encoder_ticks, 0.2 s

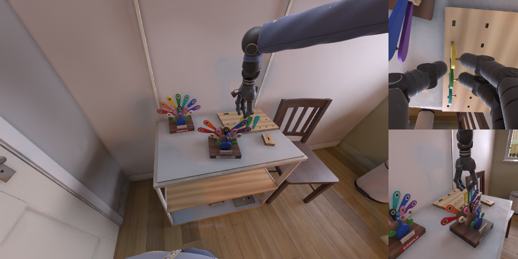R joints 124 27 -122 103 -74 20 140, 789 -175 919, 7 -12 -99, 94 33 3, 16, tips 0 -20 176, 15 19 178, -15 19 178. Torso joints 512. Base. Camera 140 8 1336, 74 12 -66, 15 -99 0
3464,2357,655,3215,1207,2273,3643,16,0,-20,176,15,19,178,-15,19,178,512,0,0,2048

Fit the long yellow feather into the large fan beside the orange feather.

3464,2359,656,3218,1207,2268,3652,16,0,-19,176,15,18,178,-15,18,178,512,0,0,2048
